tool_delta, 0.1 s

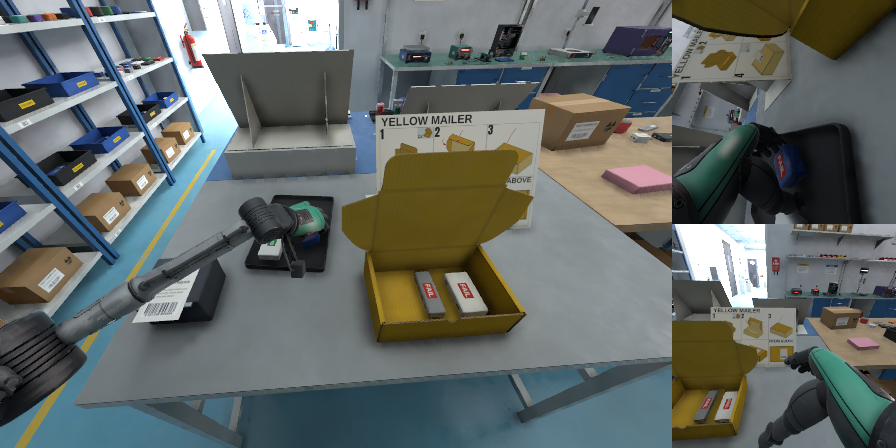R 444 213 171, -53 79 31, 30 -17 94, 96, tips 15 -12 123, 21 106 124, 4 106 125, -13 107 122, -28 104 102. L -81 450 447, -23 87 43, -83 6 -55, 68, tips 15 -5 124, 21 -88 125, 4 -88 126, -13 -89 122, -28 -91 109. Base. Head 6 35. Camera 474, -1 67 74, 100 1 0

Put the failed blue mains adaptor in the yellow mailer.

R500500500t500500500i500500500m500500500r500500500 L501500502500500500501t500500500i500500500m500500500r500500500l500500500 B500500500 E501500
